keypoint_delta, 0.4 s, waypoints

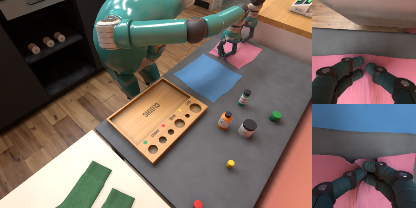R 380 638 845, 0 100 0, -74 0 67, 0, tips 0 -7 143, 12 6 145, -12 6 144. L 513 635 988, 1 100 0, 74 -1 -67, 2, tips 0 12 147, 12 -8 147, -12 -8 147. Base. Camera 654, 0 79 62, 100 -1 0

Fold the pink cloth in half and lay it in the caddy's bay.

R500497501501500499501500499t500509495i500493497m500493497 L500500502494501505501501499t500492496i500506498m500507498 B500500500
